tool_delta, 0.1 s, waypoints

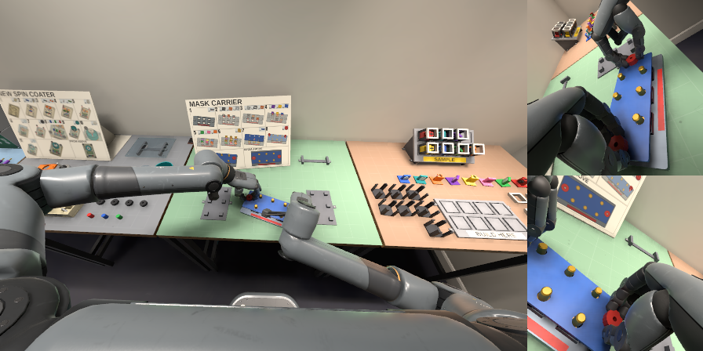R 107 577 289, 0 100 3, 32 -3 95, 16, tips 16 32 122, 25 65 125, 6 64 124, -14 43 56. L -57 577 354, 1 100 0, -98 1 -21, 16, tips 17 -30 123, 25 -63 125, 6 -62 124, -14 -43 57. Base. Camera 620, 0 78 62, 100 0 0

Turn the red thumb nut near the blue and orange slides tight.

R500499500501500499486t505528488i499484495m500487494r500500500 L499501500499500514486t499472488i499516494m500513494r500500500 B500500500
